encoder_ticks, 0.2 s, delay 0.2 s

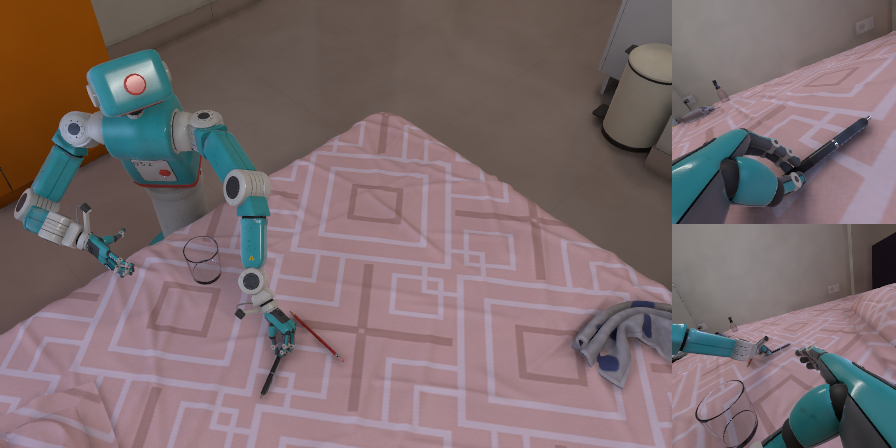R joints 62 33 -37 110 -91 52 -132, 394 24 145, -38 86 -35, 92 40 1, 63, tips 10 -25 70, 14 87 70, 2 88 71, -9 88 68, -20 83 54. L joints -66 143 30 54 41 -29 155, 565 354 11, 58 -5 -81, -36 -91 -20, 3, tips 10 -23 82, 16 -35 82, 4 -37 83, -7 -27 38, -14 -27 34. Torso joints 17. Camera 1233 499 1181, -66 -2 -75, -3 100 -1
2750,2424,1630,3298,1009,2638,546,63,10,-25,70,14,87,70,2,88,71,-9,88,68,-20,83,54,1303,3680,2388,2665,2518,1716,3813,3,10,-23,82,16,-35,82,4,-37,83,-7,-27,38,-14,-27,34,17

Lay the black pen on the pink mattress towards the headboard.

2751,2423,1630,3297,1009,2639,546,63,10,-25,70,14,88,70,2,88,71,-8,88,69,-20,83,54,1300,3682,2388,2663,2521,1718,3811,8,10,-20,82,16,-38,82,4,-40,83,-7,-27,38,-14,-27,34,17
